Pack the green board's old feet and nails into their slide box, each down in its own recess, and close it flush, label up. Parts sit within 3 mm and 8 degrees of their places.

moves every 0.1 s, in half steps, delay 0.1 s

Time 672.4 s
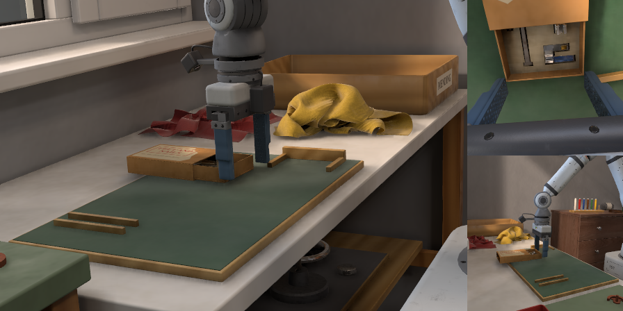C514 R499574520500600501553500585086e543451469

hold
R500500500500500500476
hold
hold
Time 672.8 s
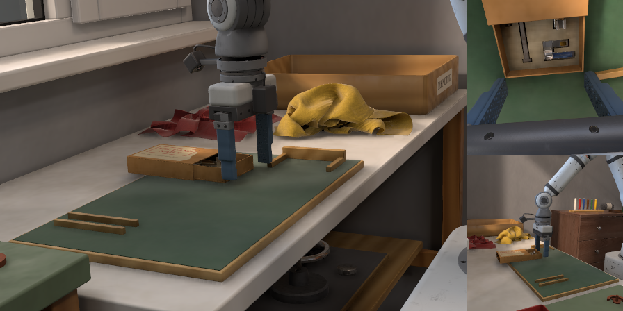C514 R499574520500600500553500585079e543451469

hold
hold
hold
hold
R494498503
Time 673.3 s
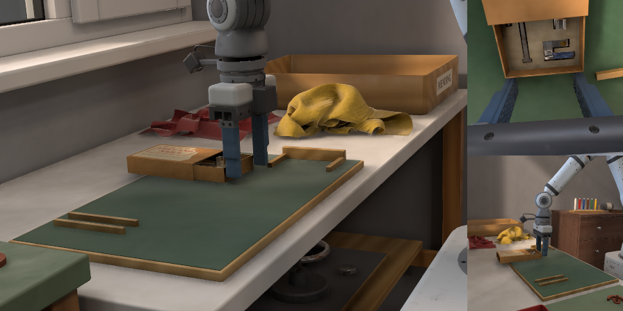C514 R499574520500600500553500585062e543451469

R487498509
R477498514
R468498519
R462496523
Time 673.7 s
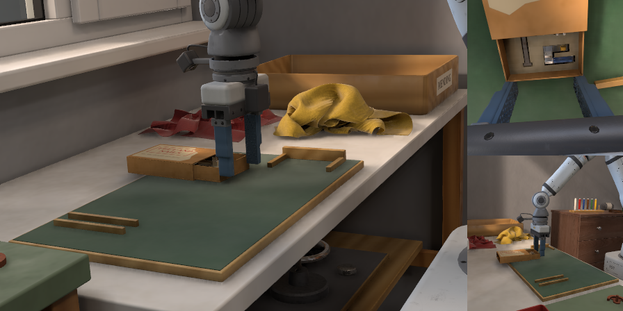C514 R493574523500600500553500585062e540452471

R462496525
R466496523
R470498517
R479498512
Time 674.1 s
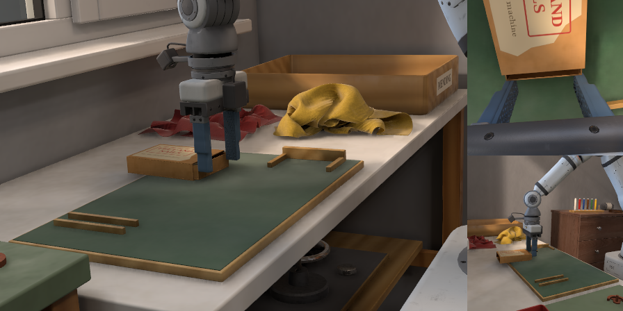C514 R487573527500600500553499585062e536455474

R487500509
hold
R498500502
hold
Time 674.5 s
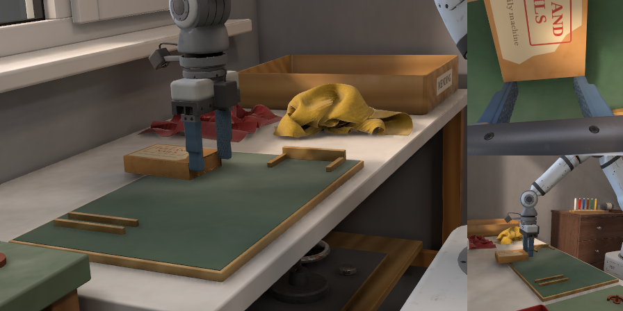C514 R485573529500600500553500585062e535456475

hold
R506496497
R513490491
R515478491
R511462493500500500540
R511442493500500500540
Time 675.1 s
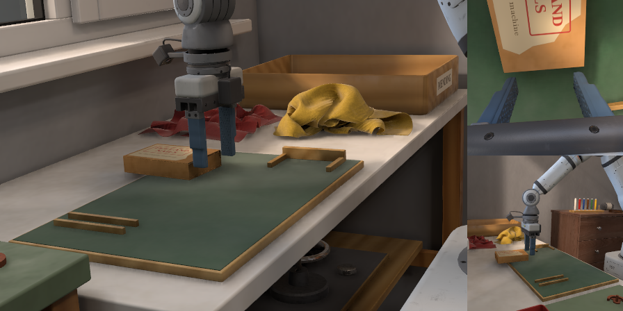C514 R487570527500600501553499585062e538454472

R515428491500500500540
R515424491500500500539
R513428491
R511444493
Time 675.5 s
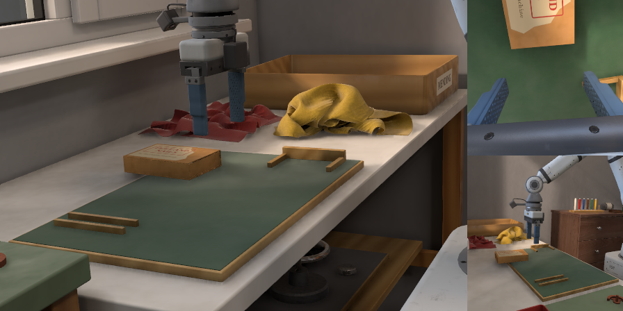C514 R490555526500600501553499585094e545448465

R509462495
R504482498
hold
hold
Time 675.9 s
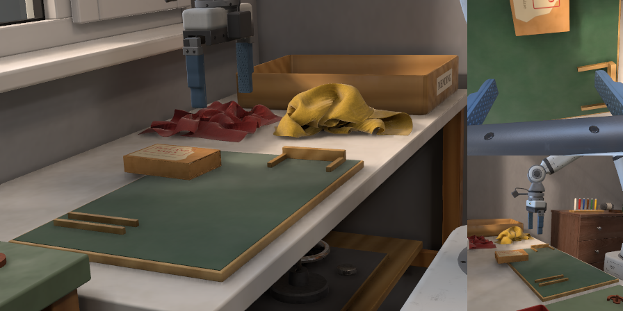C514 R492548525500600501553499585110e547447463

R500500500
hold
hold
hold
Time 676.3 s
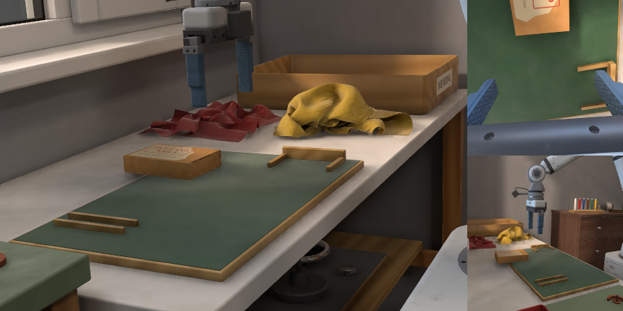C514 R492548525500600501553499585110e547447463

hold
hold
hold
hold
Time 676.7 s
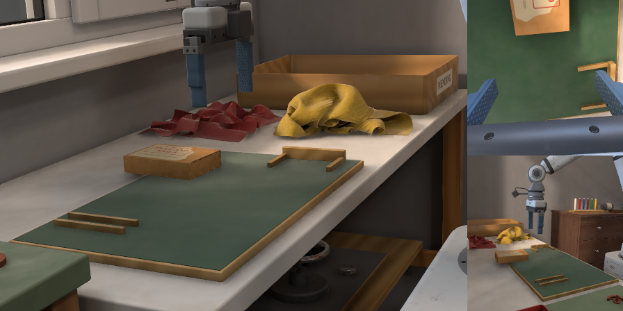C514 R492548525500600501553499585110e547447463

done
